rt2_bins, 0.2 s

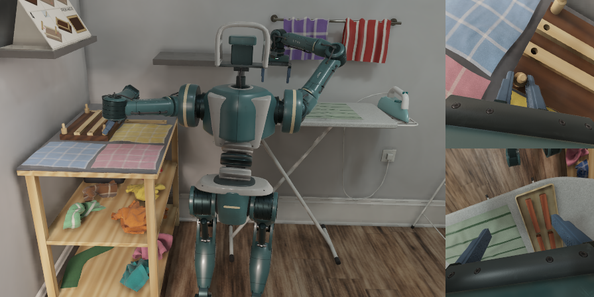R 389 -149 251, 0 0 -100, 0 100 0, 110. L 92 608 46, -23 55 -80, 92 38 -1, 22. Base. Camera -1487 -74 660, 92 8 -39, 10 -99 3

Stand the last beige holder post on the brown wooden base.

0 128 128 128 128 128 128 0 128 128 128 128 129 129 229 128 128 128
